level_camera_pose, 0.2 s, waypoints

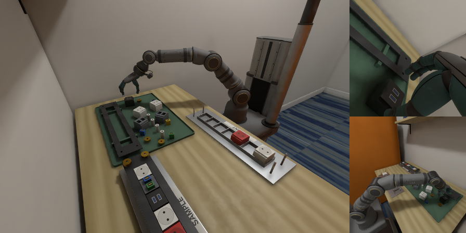R -254 366 805, -14 99 8, -95 -11 -28, 63, tips 13 2 104, 18 77 105, 3 77 105. Base. Camera 453, -2 55 83, 100 3 0
R436591451486599508405489472063t500500500i500500500m500500500 B500500500

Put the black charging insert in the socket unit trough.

R434592453485599509405488472063
